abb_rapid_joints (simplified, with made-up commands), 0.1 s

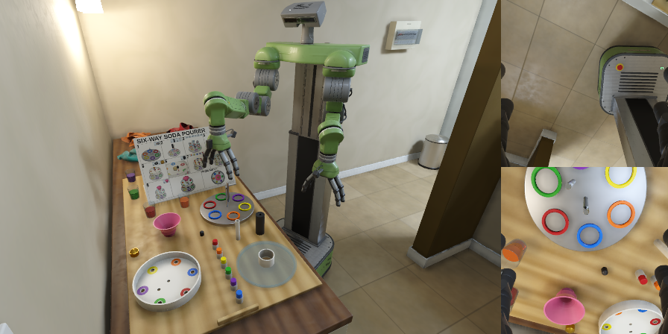R joints -21 50 46 12 126 140 57, 636 13 219, 0 0 -100, 0 100 0, 126, tips 18 -74 147, 18 74 147, -18 74 147, -18 -74 147. L joints 24 -35 95 57 72 -161 138, 407 344 127, 0 0 -100, 0 -100 0, 126, tips 18 74 147, 18 -74 147, -18 -74 147, -18 74 147. Torso joints 733. Base. Camera 1266 736 719, -66 -59 -46, -66 75 -1
T_ROB_R: MoveAbsJ [-21.0,50.3,46.3,12.3,125.9,140.1,56.9], v10, fine, tool0;
T_ROB_R: g_MoveTo 126.1;
T_ROB_R: Set_thumb [18.4,-73.8,146.7];
T_ROB_R: Set_index [18.4,73.6,146.7];
T_ROB_R: Set_middle [-18.4,73.6,146.7];
T_ROB_R: Set_ring [-18.4,-73.6,146.7];
T_ROB_L: MoveAbsJ [24.4,-34.8,95.4,57.0,72.0,-161.5,137.5], v10, fine, tool0;
T_ROB_L: g_MoveTo 126.1;
T_ROB_L: Set_thumb [18.4,74.0,146.6];
T_ROB_L: Set_index [18.4,-74.1,146.5];
T_ROB_L: Set_middle [-18.4,-74.1,146.5];
T_ROB_L: Set_ring [-18.4,74.1,146.5];
Set_torso [733.4];
Set_base [0.0,0.0,0.0];

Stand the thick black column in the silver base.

T_ROB_R: MoveAbsJ [-21.2,49.9,47.0,12.3,125.6,140.4,56.9], v200, fine, tool0;
T_ROB_L: MoveAbsJ [24.7,-35.2,95.5,57.2,72.1,-161.5,137.3], v20, fine, tool0;
Set_base [28.9,-33.8,4.9];
